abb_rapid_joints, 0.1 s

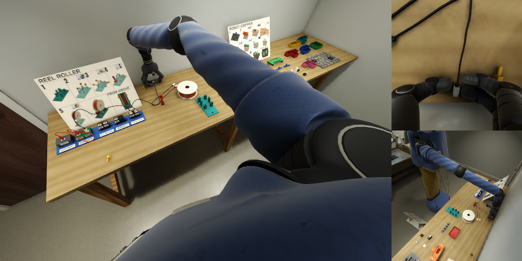R joints 89 9 -125 33 -64 25 37, 1080 -232 854, 8 -1 -100, 9 100 -1, 19, tips 0 -22 159, 15 19 160, -15 20 160. Torso joints 755. Base. Camera 122 -41 1560, 49 -29 -82, -50 -87 0
MoveAbsJ [89.0,9.0,-125.3,32.8,-63.9,25.4,36.9], vmax, fine, tool0;
g_MoveTo 18.7;
Set_thumb [0.0,-21.6,158.9];
Set_index [15.2,19.3,160.5];
Set_middle [-15.2,20.0,160.1];
Set_torso [754.9];
Set_base [0.0,0.0,0.0];

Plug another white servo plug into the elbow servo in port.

MoveAbsJ [89.0,9.0,-125.2,32.9,-63.9,25.2,37.0], vmax, fine, tool0;
g_MoveTo 9.0;
Set_thumb [0.0,-17.2,158.9];
Set_index [15.2,13.9,160.5];
Set_middle [-15.2,15.5,160.1];
